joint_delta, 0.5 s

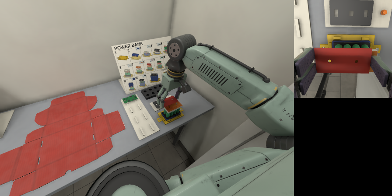R joints 105 104 -68 118 113 -101 13, 513 -262 117, 1 1 -100, 10 -100 -1, 87. Torso joints 559. Base. Head -22 46. Camera 230 -31 490, 65 -26 -72, -38 -93 0

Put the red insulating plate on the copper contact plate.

R530481485504476500461495 B500500500 E501500
